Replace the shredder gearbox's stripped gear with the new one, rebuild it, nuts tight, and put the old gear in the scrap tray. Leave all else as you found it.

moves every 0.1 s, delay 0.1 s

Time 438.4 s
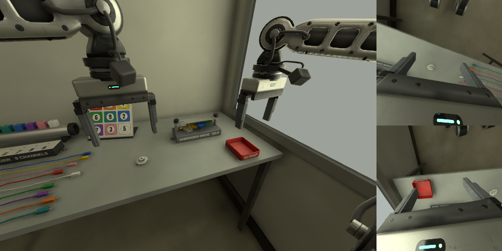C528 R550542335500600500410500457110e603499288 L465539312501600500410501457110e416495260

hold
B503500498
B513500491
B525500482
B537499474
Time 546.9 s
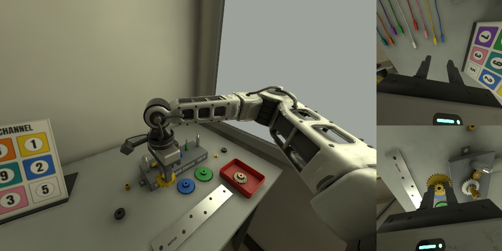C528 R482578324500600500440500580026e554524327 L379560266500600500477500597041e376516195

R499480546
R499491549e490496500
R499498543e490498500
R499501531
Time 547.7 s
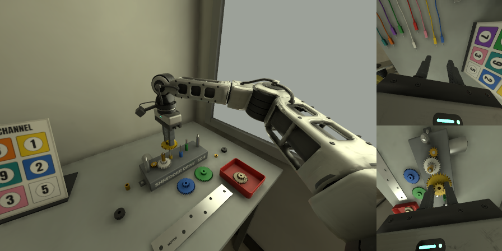C528 R482571352500600500440500580026e549522327 L379559266500600500477500597041e376516195

hold
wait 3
R499505500500503500500
R499510500500506500500
R500513500
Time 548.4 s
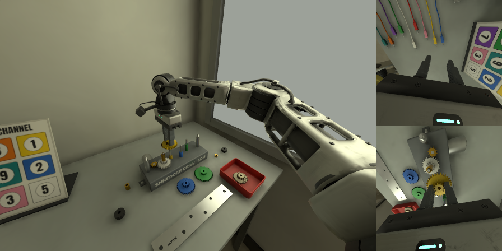C528 R482572352500600500442500582026e549523327 L379559266500600500477500597041e376516195

R500515500500502500500
R500521500
R500524500
R500520500
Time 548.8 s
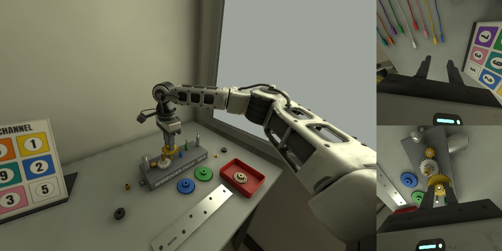C528 R482580352500600500445500583026e550527328 L379559266500600500477500597041e376516195

R499512500
R500506500
hold
hold
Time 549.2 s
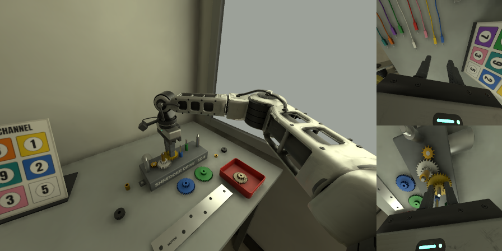C528 R482585352500600500445500583026e550529328 L379559266500600500477500597041e376516195

R500501500500500500516
hold
hold
hold
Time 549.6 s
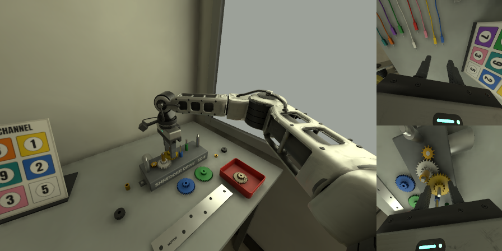C528 R482585352500600500445500583042e550529328 L379559266500600500477500597041e376516195

R500494500
R500486500
R497476498
R494468495
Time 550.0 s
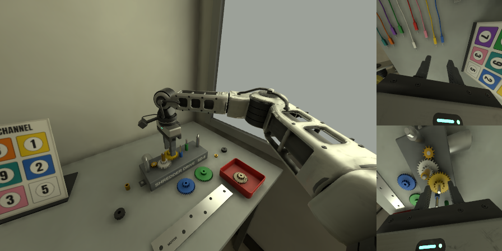C528 R481579351500600500445500583042e549526327 L379559266500600500477500597041e376516195

R484471488500499500500
R471484478500498500500
R460495470
R457499467500498500500
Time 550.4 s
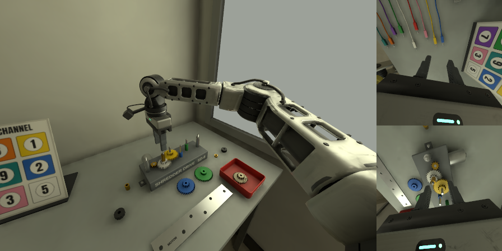C528 R470571343500600500443500582042e540522326 L379559266500600500477500597041e376516195

R459507467500498500500
R462520471500498500500e466504492
R467532475
R473539479500499500500
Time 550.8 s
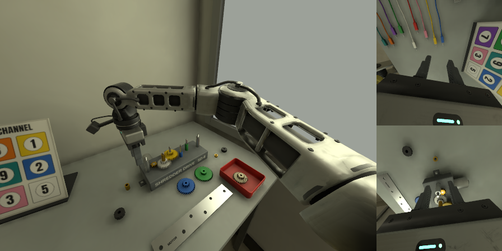C528 R453578330501600500441500581042e524524323 L379559266500600500477500597041e376516195

R480538484
R486528489
R491516494500499501500
R496507497
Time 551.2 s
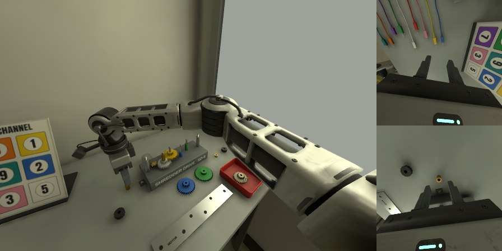C528 R446591325500600500440500580042e518530322 L379559266500600500477500597041e376515195

R499502499
R500501500
hold
hold
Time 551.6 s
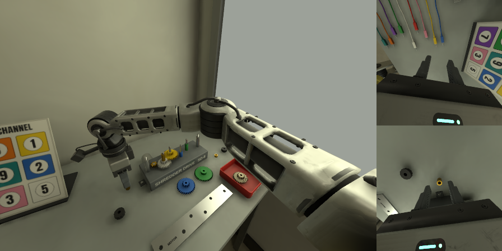C528 R446592325500600500440500580042e517531321 L379559266500600500477500597041e376516195

hold
hold
R500509500500500500486
R500519500
R500521500
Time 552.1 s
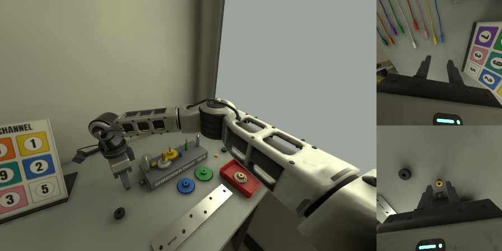C528 R446596325500600500440500580028e517533322 L379559266500600500477500597041e376516195

R499517500
R500510500
R500504500
hold
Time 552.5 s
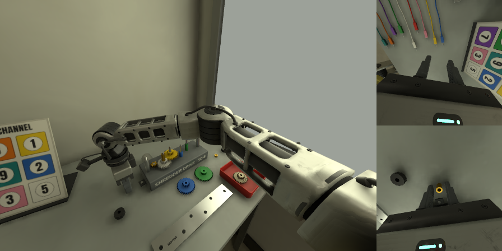C528 R446600325500600500440500580028e517535321 L379559266500600500477500597041e376516195

hold
hold
R500500500500500500472
hold
hold
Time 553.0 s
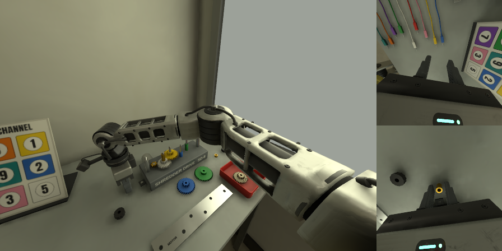C528 R446601325500600500440500580014e517535321 L379559266500600500477500597041e376516195

hold
R500496500
R500488500
R502475502
R505462504
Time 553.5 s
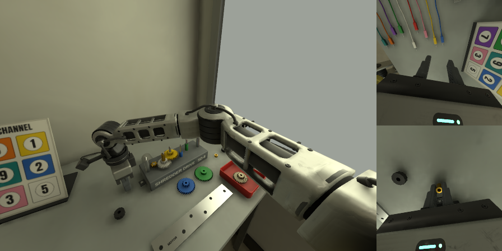C528 R446597325500600500440500580014e518533322 L379559266500600500477500597041e376516195

R511456508
R518457514
R522461517
R521465516
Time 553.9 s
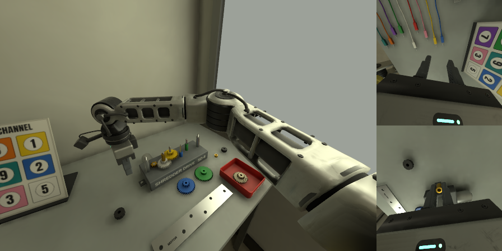C528 R452579329500600500440500580014e525524323 L379559266500600500477500597041e376516195

R520474515
R521487516
R527498521
R535502527
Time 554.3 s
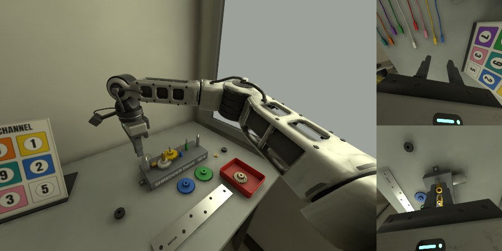C528 R461569336500600500440500580014e534521325 L379559266500600500477500597041e376516195

R539505530
R539506530
R533505525
R524503518
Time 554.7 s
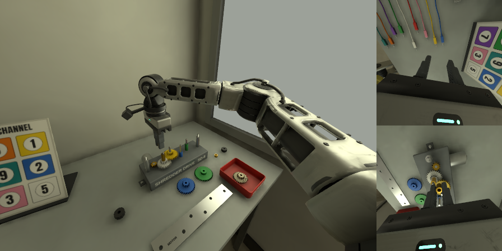C528 R478571349500600500440500580014e548523327 L379559266500600500477500597041e376516195

R514502511
R506501505
hold
R500500500
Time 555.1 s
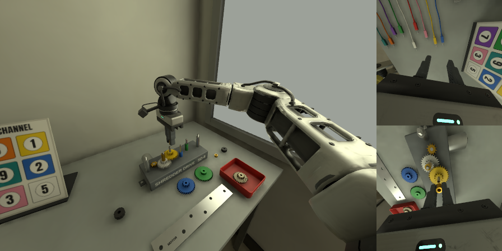C528 R483572353500600500440500580014e550524327 L379559266500600500477500597041e376516195

hold
R500500500
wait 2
R497504498
R494508496
R495513497
R499516499
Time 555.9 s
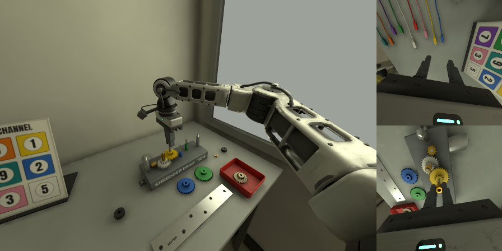C528 R482574352500600500440500580014e549525327 L379559266500600500477500597041e376516195

R501517500
R500514500
R500508500
hold
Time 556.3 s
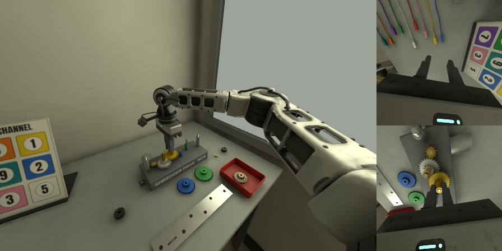C528 R482581352500600500440500580014e550528328 L379559266500600500477500597041e376516195

hold
R500500500500500500528
hold
hold
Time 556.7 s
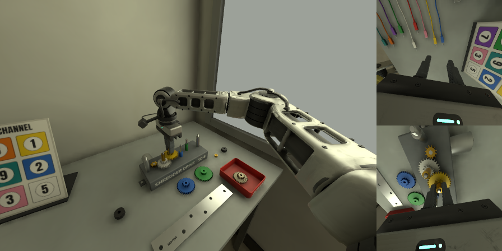C528 R482581352500600500440500580035e550528328 L379559266500600500477500597041e376516195

hold
R500499500
R500493500
R500485499e499489499
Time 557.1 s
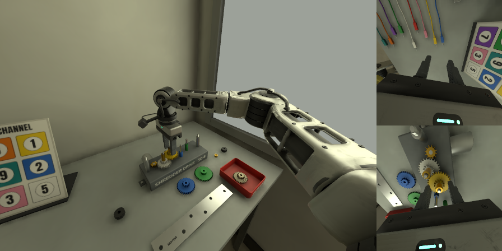C528 R482580352500600500440500580042e550527328 L379559266500600500477500597041e376516195

R503479496
R507478490
R514490479
R520505469
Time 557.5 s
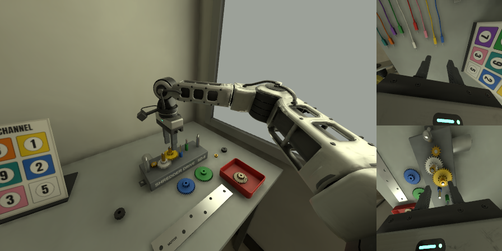C528 R485573347500600500440500580042e554523327 L379559266500600500477500597041e376516195

R522519466
R521528468
R520532470
R518531473
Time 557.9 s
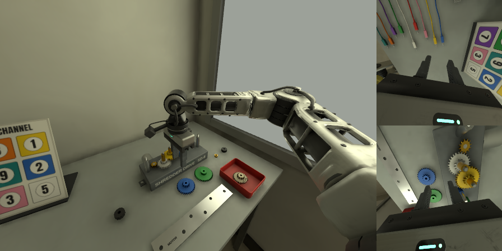C528 R494584332500600500440500580042e566528325 L379559266500600500477500597041e376516195

R513525481
R508517488
R503509494
R501504498
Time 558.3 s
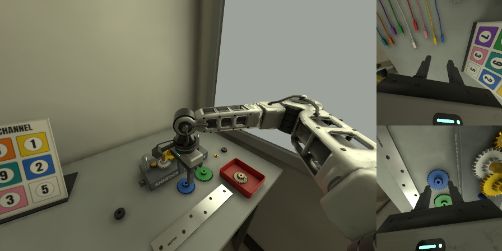C528 R498592326500600500440500580042e570531325 L379559266500600500477500597041e376516195

hold
hold
R500500500
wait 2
R500508500
R500515500
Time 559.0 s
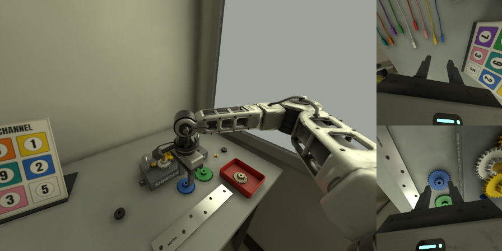C528 R498592326500600500440500580042e570532325 L379559266500600500477500597041e376516195

R501517500
R501514500
R500508500
R500503500
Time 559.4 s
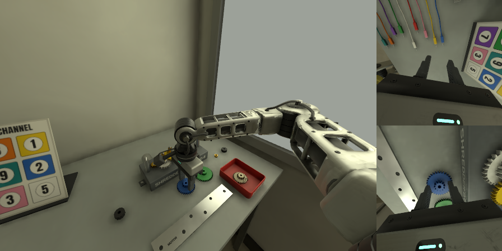C528 R498598326500600500440500580042e570534325 L379559266500600500477500597041e376516195

R500501500
hold
hold
hold
R500500500500500500460
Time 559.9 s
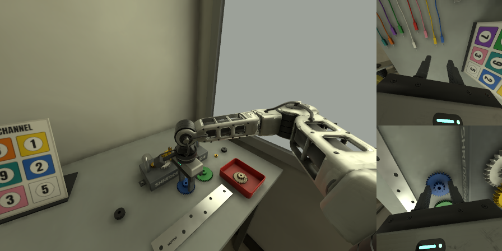C528 R498599326500600500440500580042e570535325 L379559266500600500477500597041e376516195

R500500500500500500460
R500500500500500500460
hold
R500496500e499495500
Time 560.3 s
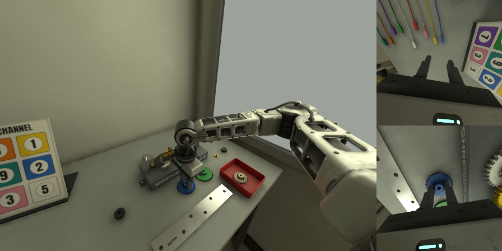C528 R498599326500600500440500580026e570535325 L379559266500600500477500597041e376516195

R500489500e499493500
R500480500e501488499
R500470501e500487499
R498463509e499486499
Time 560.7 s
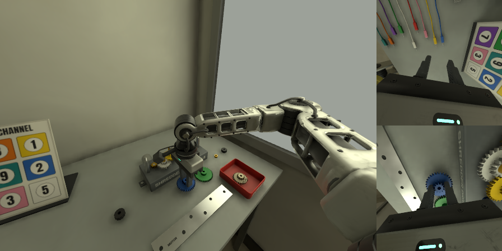C528 R498591326500600500440500580026e570530324 L379560266500600499477501597041e376516195

R496463520e494485500
R494467528e490488501
R493468533e489487501
R492473536500500500500
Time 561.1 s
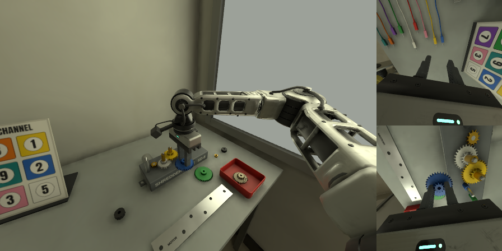C528 R496576338500600500440500580026e567524325 L379559266500600500477500597041e376516195

R492482539
R493492536
R495498526
R497500515
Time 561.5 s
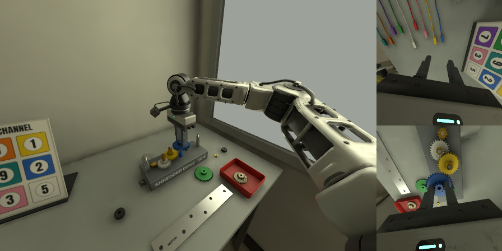C528 R493571352500600499440501580026e560523326 L379559266500600500477500597041e376516195

R499501507
R499501503
hold
hold
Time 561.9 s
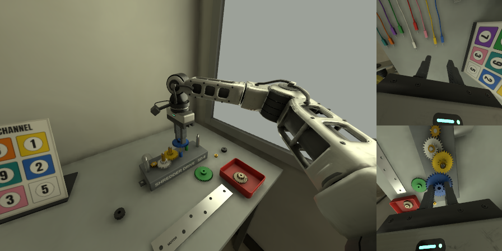C528 R493571354500600500440500580026e559523326 L379559266500600500477500597041e376516195

hold
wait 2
R501505500500499500500
R501511500500497500500
R500518500
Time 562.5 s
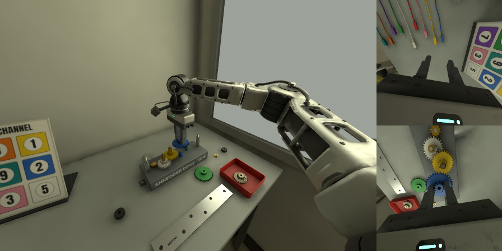C528 R493573354500600500438500579026e559524326 L379559266500600500477500597041e376516195

R500522500
R500520500
R500515500
R500508500
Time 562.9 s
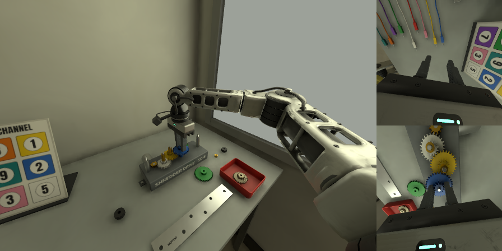C528 R493581354500600500438500578026e559528327 L379559266500600500477500597041e376516195

hold
hold
R500500500500500500516
hold
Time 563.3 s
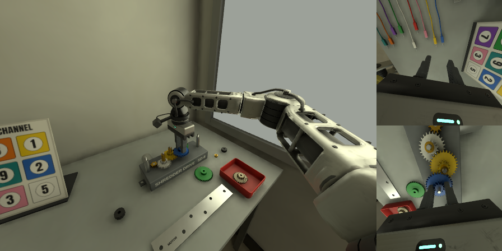C528 R493582354500600500438500578040e559528327 L379559266500600500477500597041e376516195

hold
hold
R500498500
R500491500
R501483501
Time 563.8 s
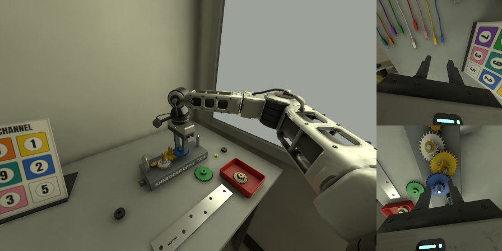C528 R493581354500600500438500578042e559527327 L379559266500600500477500597041e376516195

R507476502
R516473505
R531482509500501500500
R544493513
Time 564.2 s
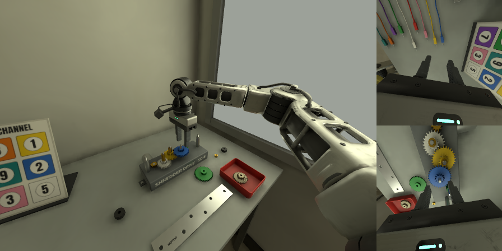C528 R498571356500600500438500578042e565524325 L379559266500600500477500597041e376516195

R549500514500501500500e535500490
R548504514
R541516512500501500500
R534530510
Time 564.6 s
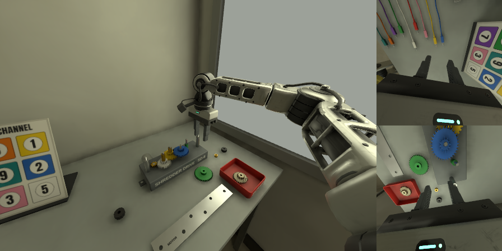C528 R519572362500600500439500579042e579526321 L379559266500600500477500597041e376516195

R529539508
R527540508500501499500
R521531506
R513520504
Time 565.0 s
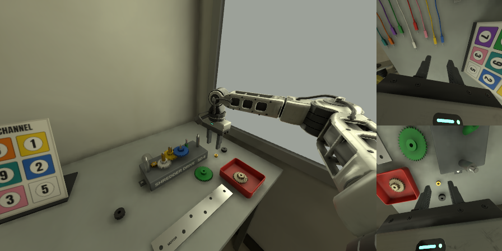C528 R531588365501600500440501580042e586532318 L379559266500600500477500597041e376516195

R506511502
R503505501
R501501500
hold
